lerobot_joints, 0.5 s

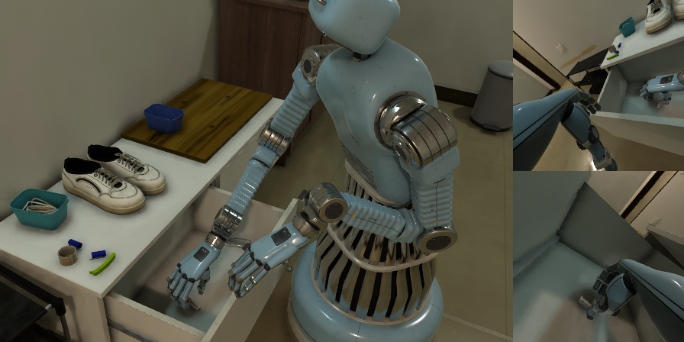R joints 30 31 -42 72 -5 -11 38, 535 -101 229, 0 0 -100, 87 49 0, 44, tips 18 59 128, 25 120 127, 7 120 127, -11 120 122, -27 123 106. L joints -4 -2 -20 144 -19 -75 10, 417 101 483, -14 0 -99, -99 0 14, 108, tips 16 -23 126, 25 -155 127, 6 -155 127, -11 -156 122, -28 -156 103. Torso joints 81. Camera 745 780 1296, -33 -76 -56, -93 35 6
{"right_j1.pos": 29.9, "right_j2.pos": 31.1, "right_j3.pos": -41.8, "right_j4.pos": 72.3, "right_j5.pos": -5.4, "right_j6.pos": -11.0, "right_j7.pos": 37.9, "right_grip.pos": 41, "right_thumb_x.pos": 17.5, "right_thumb_y.pos": 59.0, "right_thumb_z.pos": 128.0, "right_index_x.pos": 24.6, "right_index_y.pos": 120.0, "right_index_z.pos": 127.4, "right_middle_x.pos": 6.6, "right_middle_y.pos": 119.5, "right_middle_z.pos": 127.4, "right_ring_x.pos": -11.4, "right_ring_y.pos": 120.1, "right_ring_z.pos": 122.2, "right_little_x.pos": -27.1, "right_little_y.pos": 122.6, "right_little_z.pos": 106.5, "left_j1.pos": -4.3, "left_j2.pos": -1.9, "left_j3.pos": -20.3, "left_j4.pos": 143.9, "left_j5.pos": -19.3, "left_j6.pos": -75.2, "left_j7.pos": 9.6, "left_grip.pos": 100, "left_thumb_x.pos": 16.1, "left_thumb_y.pos": -22.9, "left_thumb_z.pos": 126.4, "left_index_x.pos": 24.9, "left_index_y.pos": -155.2, "left_index_z.pos": 127.3, "left_middle_x.pos": 6.5, "left_middle_y.pos": -155.1, "left_middle_z.pos": 127.3, "left_ring_x.pos": -11.4, "left_ring_y.pos": -155.8, "left_ring_z.pos": 122.4, "left_little_x.pos": -28.0, "left_little_y.pos": -155.7, "left_little_z.pos": 103.1, "t1.pos": 81.0}

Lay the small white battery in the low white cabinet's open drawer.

{"right_j1.pos": 29.6, "right_j2.pos": 45.8, "right_j3.pos": -44.8, "right_j4.pos": 100.9, "right_j5.pos": 1.1, "right_j6.pos": -29.2, "right_j7.pos": 42.5, "right_grip.pos": 40, "right_thumb_x.pos": 16.2, "right_thumb_y.pos": 59.2, "right_thumb_z.pos": 127.2, "right_index_x.pos": 24.4, "right_index_y.pos": 119.8, "right_index_z.pos": 127.4, "right_middle_x.pos": 6.6, "right_middle_y.pos": 119.4, "right_middle_z.pos": 127.5, "right_ring_x.pos": -11.3, "right_ring_y.pos": 120.3, "right_ring_z.pos": 122.0, "right_little_x.pos": -27.0, "right_little_y.pos": 122.9, "right_little_z.pos": 106.4, "left_j1.pos": -4.4, "left_j2.pos": -1.9, "left_j3.pos": -20.2, "left_j4.pos": 143.7, "left_j5.pos": -19.2, "left_j6.pos": -75.1, "left_j7.pos": 9.6, "left_grip.pos": 100, "left_thumb_x.pos": 16.1, "left_thumb_y.pos": -22.9, "left_thumb_z.pos": 126.4, "left_index_x.pos": 24.9, "left_index_y.pos": -155.2, "left_index_z.pos": 127.3, "left_middle_x.pos": 6.5, "left_middle_y.pos": -155.1, "left_middle_z.pos": 127.3, "left_ring_x.pos": -11.4, "left_ring_y.pos": -155.8, "left_ring_z.pos": 122.5, "left_little_x.pos": -28.0, "left_little_y.pos": -155.7, "left_little_z.pos": 103.1, "t1.pos": 81.8}
